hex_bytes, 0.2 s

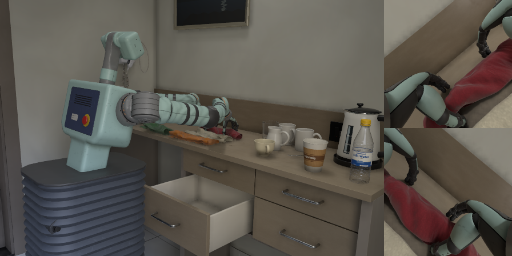R 203 403 1884, -2 98 19, 73 -12 68, 61, tips 13 3 104, 18 76 105, 3 76 105. L 111 403 1981, 20 98 -4, -73 12 -68, 62, tips 13 -3 105, 17 -76 106, 3 -77 105. Base. Camera 1259, 0 20 98, 100 -2 0

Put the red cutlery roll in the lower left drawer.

8008008008008008005EB8008568008017BB8018007BE8008008008008008008005198017C8800801836800800836800800800800
